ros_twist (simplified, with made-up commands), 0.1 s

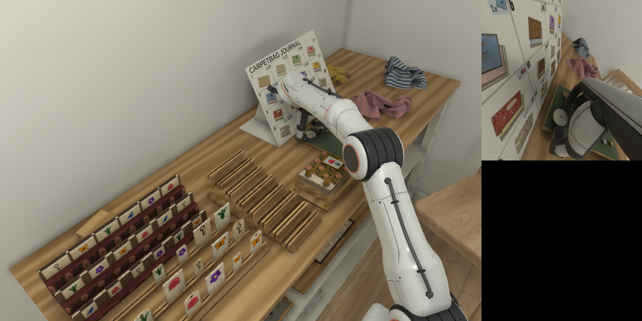R 647 -499 814, 0 0 -100, -13 -99 -1, 27, tips 23 33 154, 23 100 157, 9 62 105, -14 57 94, -30 55 85. Base. Camera 92 474 1634, 52 -56 -65, -75 -66 -3

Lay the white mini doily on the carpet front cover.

twist: {linear: {x: 0.000, y: 0.000, z: 0.000}, angular: {x: 0.00, y: 0.00, z: 0.00}}
gripper: {position: 0.023}
thumb: {thumb_x: -0.001, thumb_y: 0.050, thumb_z: 0.001}
index: {index_x: -0.002, index_y: -0.034, index_z: 0.000}
middle: {middle_x: 0.000, middle_y: 0.000, middle_z: 0.000}
ring: {ring_x: 0.000, ring_y: 0.000, ring_z: 0.000}
little: {little_x: 0.000, little_y: 0.000, little_z: 0.000}
cmd_vel: {linear: {x: 0.000, y: 0.000}, angular: {z: 0.00}}
